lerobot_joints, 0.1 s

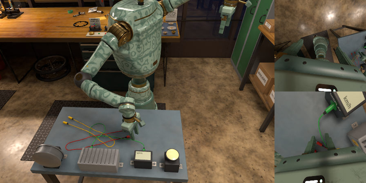R joints -22 58 15 105 85 -91 27, 319 -510 76, 16 1 -99, 8 -100 1, 32. L joints 126 20 -106 70 161 -120 88, 511 133 477, 0 0 -100, 0 -100 0, 110. Torso joints 435. Base. Camera 723 -1021 937, -45 61 -65, 83 56 -4
{"right_j1.pos": -22.1, "right_j2.pos": 58.4, "right_j3.pos": 15.2, "right_j4.pos": 104.9, "right_j5.pos": 85.4, "right_j6.pos": -90.6, "right_j7.pos": 27.0, "right_grip.pos": 29, "left_j1.pos": 126.4, "left_j2.pos": 20.3, "left_j3.pos": -106.0, "left_j4.pos": 69.6, "left_j5.pos": 161.1, "left_j6.pos": -120.3, "left_j7.pos": 88.0, "left_grip.pos": 100, "t1.pos": 434.7, "forward.pos": 0.0, "left.pos": 0.0, "turn_left.pos": 0.0}

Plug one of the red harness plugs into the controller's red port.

{"right_j1.pos": -25.1, "right_j2.pos": 57.2, "right_j3.pos": 18.0, "right_j4.pos": 106.0, "right_j5.pos": 86.8, "right_j6.pos": -91.3, "right_j7.pos": 16.2, "right_grip.pos": 29, "left_j1.pos": 126.4, "left_j2.pos": 20.3, "left_j3.pos": -106.0, "left_j4.pos": 69.6, "left_j5.pos": 161.1, "left_j6.pos": -120.3, "left_j7.pos": 88.0, "left_grip.pos": 100, "t1.pos": 434.7, "forward.pos": 0.0, "left.pos": -0.1, "turn_left.pos": 0.0}
